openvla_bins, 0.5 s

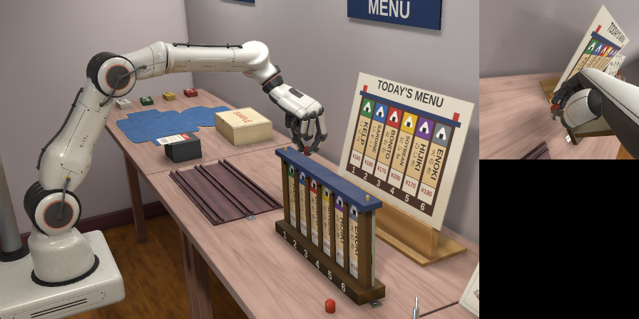R 191 -37 1638, 9 93 36, 89 9 -45, 10, tips 22 52 176, 34 84 178, 9 81 177, -14 60 79, -31 60 72. Base. Camera 732, -8 -93 -36

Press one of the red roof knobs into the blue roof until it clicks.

94 88 50 127 128 127 0 128 128 128 128 128 128 128 128 128 128 128 128 128 128 128 128 128 128
